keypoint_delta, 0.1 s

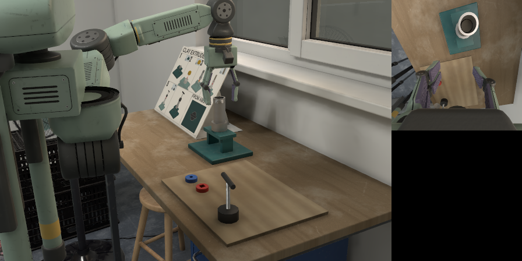R 64 331 1236, 0 100 1, 97 0 23, 70. Base. Camera 540, -1 33 94, 100 3 0

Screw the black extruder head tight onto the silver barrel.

R499505451502499494500499500 B500500500
